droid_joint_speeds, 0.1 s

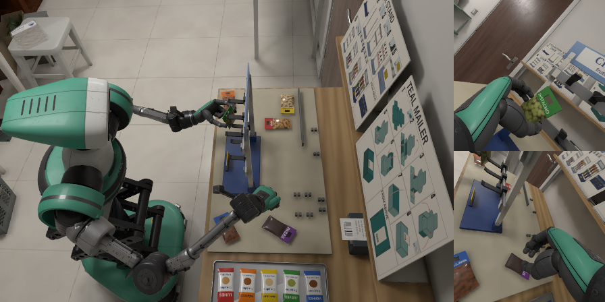R joints 82 32 -40 79 77 -88 -23, 626 -136 971, 0 1 -100, 53 85 1, 13, tips 15 33 124, 23 61 125, 6 61 125, -10 41 66, -21 39 59. L joints -9 40 -2 142 132 39 -29, 510 234 982, 87 -49 1, -47 -83 -30, 51, tips 13 -8 124, 24 -74 125, 6 -74 126, -10 -42 56, -22 -42 51. Torso joints 167. Base. Camera 627 -689 2079, -9 57 -82, 100 5 -7

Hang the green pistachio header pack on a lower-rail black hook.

[0.00, 0.00, 0.00, 0.00, 0.00, 0.00, 0.00, 0.86, 0.000, 0.000, 0.000, 0.000, 0.000, 0.000, 0.000, 0.000, 0.000, 0.000, 0.000, 0.000, 0.000, 0.000, 0.000, 0.13, -0.65, -0.67, 0.00, -0.71, 0.66, -0.15, 0.62, 0.000, 0.000, 0.000, 0.000, 0.000, 0.000, 0.000, 0.000, 0.000, 0.000, 0.000, 0.000, 0.000, 0.000, 0.000, 0.000, 0.000, 0.000, 0.00]
